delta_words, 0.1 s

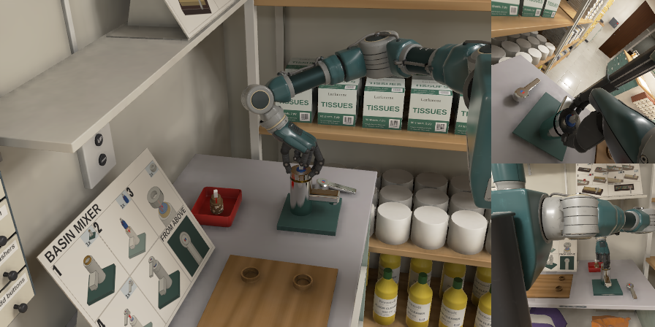R 108 732 1278, 0 100 0, 98 0 -22, 44, tips 15 16 124, 23 76 125, 5 75 125, -10 43 56, -22 42 51. Base. Camera 1753, -2 48 87, 100 5 0

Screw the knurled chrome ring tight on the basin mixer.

R down 3 away 5 tipaway 1 cw 10 close 15t504527494i499488498m501491498r500500500l500500500 B500500500
